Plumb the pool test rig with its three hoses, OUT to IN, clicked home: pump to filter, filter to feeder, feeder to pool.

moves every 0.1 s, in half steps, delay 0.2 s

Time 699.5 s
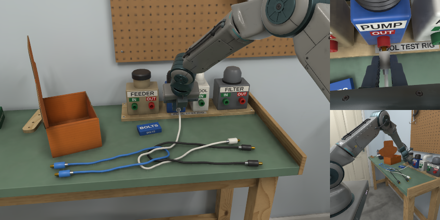C528 R513617476495583556600500510016e561520384

R497500541
hold
R498500530
R500500518
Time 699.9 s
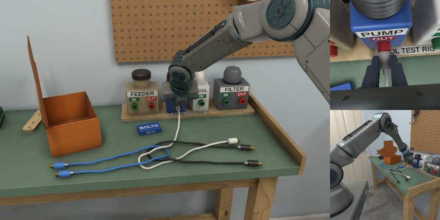C528 R513617478495584555600499509016e562523387

R501500506
R502500500
R504500496
R502498496
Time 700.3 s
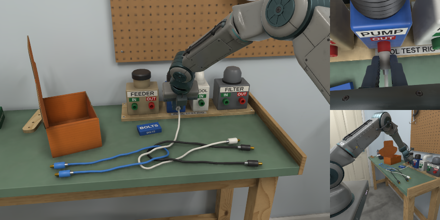C528 R513617478494583556600500510016e562522386

R504498496
R504498496
hold
R504498496500502500520
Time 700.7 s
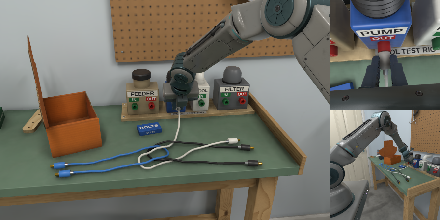C528 R513617478494582557600500510016e561521385

R502500498
R500496500500500500500
R501480490
R505460473500502500500
